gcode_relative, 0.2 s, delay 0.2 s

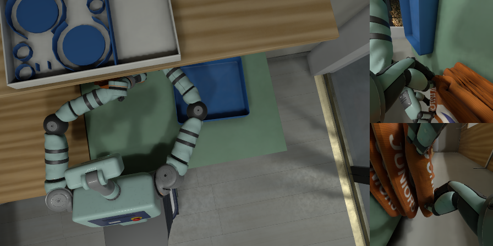R 785 -154 94, 69 17 -70, 0 97 24, 2, tips 15 36 103, 18 52 106, 5 49 105. L 659 -162 94, 67 12 -73, -1 99 15, 0, tips 9 -37 103, 18 -45 106, 3 -46 106. Base. Camera 251 -312 1244, 11 -2 -99, -17 -99 0

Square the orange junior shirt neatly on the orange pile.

T1 G91 G1 X-0.3 Y-0.6 Z-3.8 A-0.4 B-0.4 C0.0 S0.0
T2 G91 G1 X0.4 Y-0.8 Z-3.7
